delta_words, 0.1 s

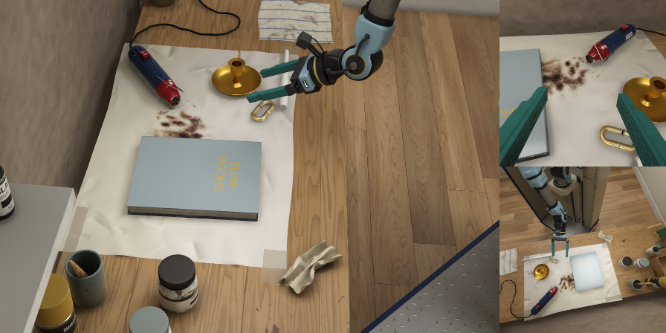R 50 987 1229, -81 51 28, 32 0 95, 80. Camera 1136, 2 71 70, 100 -3 0

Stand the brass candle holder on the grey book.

R left 4 down 22 away 56 tipnear 1 cw 3 tipright 1
